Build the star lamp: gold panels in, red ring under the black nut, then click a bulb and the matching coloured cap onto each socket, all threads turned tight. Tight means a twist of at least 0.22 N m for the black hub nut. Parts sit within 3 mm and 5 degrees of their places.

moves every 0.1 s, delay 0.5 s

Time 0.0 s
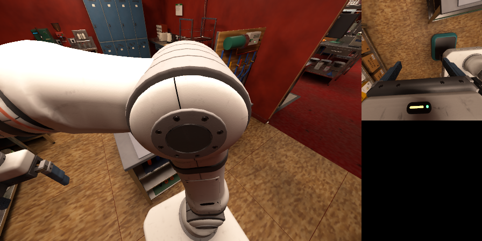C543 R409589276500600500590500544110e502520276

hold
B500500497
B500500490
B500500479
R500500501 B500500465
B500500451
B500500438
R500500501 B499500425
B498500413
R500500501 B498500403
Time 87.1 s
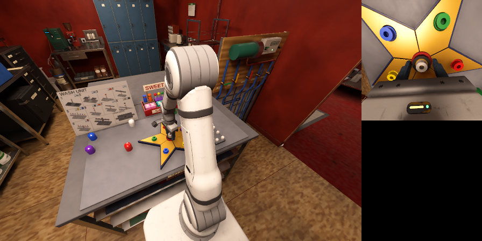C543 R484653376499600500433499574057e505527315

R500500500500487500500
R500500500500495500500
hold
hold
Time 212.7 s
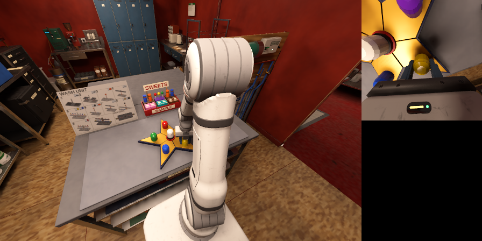C543 R507653363500600501600500505040e515522304

hold
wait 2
R500488499
R500475500
R498461500
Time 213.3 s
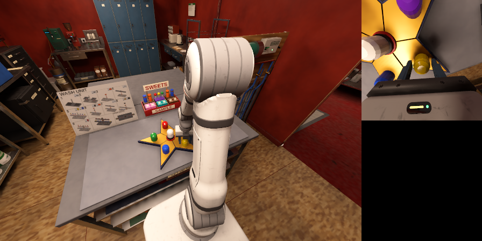C543 R507652363500600501600500504051e515522303

R496454501500499500540
R490448504500499500540
R484447506500500500540
R475451510500501500540
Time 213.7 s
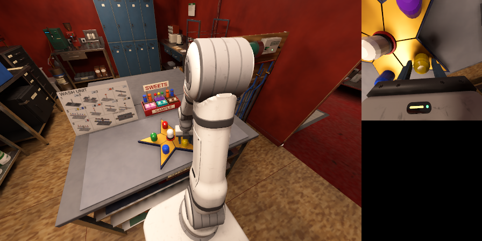C543 R507651363500600500600500504051e515522302

R468457512500500500538
R466469513
R469481512
R476493509
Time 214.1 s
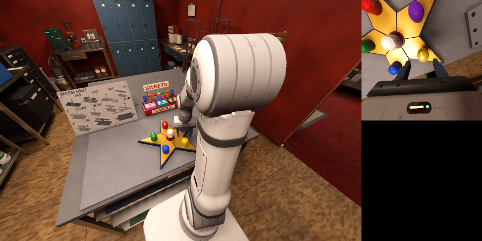C543 R505633364500600500600500505063e517519289

R484500506
R492503503
R497503501
hold
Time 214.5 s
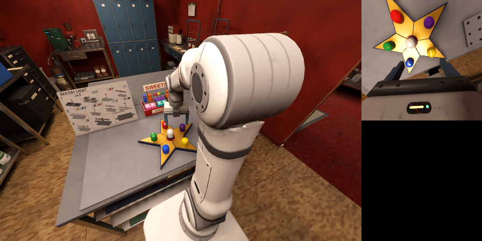C543 R494615368501600501600499504099e517519285

hold
hold
hold
hold
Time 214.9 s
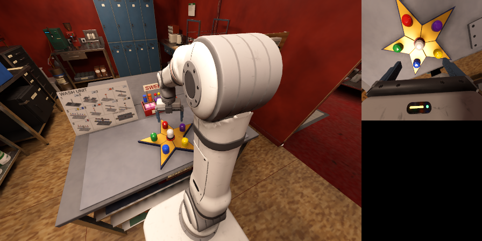C543 R487614371501600500600499504110e515519289

hold
hold
hold
hold
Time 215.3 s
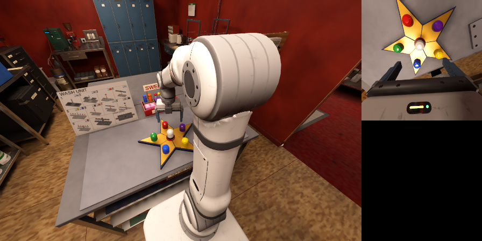C543 R486614371500600501600500504110e515519289

hold
hold
hold
hold
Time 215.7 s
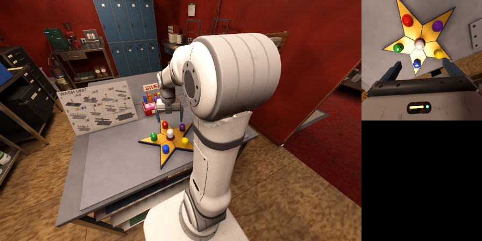C543 R486614371500600501600500504110e515519289

hold
hold
hold
hold
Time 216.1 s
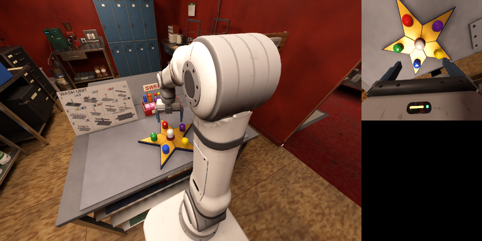C543 R486614371500600501600500504110e515519289

done
